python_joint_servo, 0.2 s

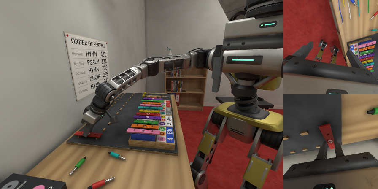R joints 85 24 -104 44 -112 64 74, 674 -317 43, 37 -34 -86, 68 73 0, 23. L joints 116 35 -94 94 -67 99 -105, 436 140 284, 0 0 -100, 26 -97 0, 110. Torso joints 373. Base. Camera 732 219 351, -51 -81 -29, -84 54 -3
right.servo_j([1.478, 0.412, -1.820, 0.775, -1.949, 1.113, 1.298])
right.gripper.move(0.023)
left.servo_j([2.032, 0.607, -1.645, 1.638, -1.177, 1.736, -1.833])
left.gripper.move(0.110)
torso.move(0.373)
base.move(0.000, 0.000, 0.000)

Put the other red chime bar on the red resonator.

right.servo_j([1.537, 0.537, -1.835, 1.029, -1.982, 1.153, 1.361])
right.gripper.move(0.000)
